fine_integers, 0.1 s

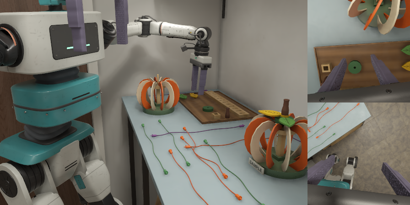R 397 -191 404, 0 0 -100, 0 -100 0, 128. L 336 562 107, -7 -2 -100, -71 70 4, 66. Base. Camera 770 -661 459, -46 84 -30, 88 47 -2
39671,-19120,40392,31416,0,15,12800,33601,56150,10726,11878,-28267,-140,6562,0,0,0

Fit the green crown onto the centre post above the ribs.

39664,-19131,40388,31414,-4,7,12800,37273,57859,8230,15287,-27242,-80,6562,-1,-4,-1
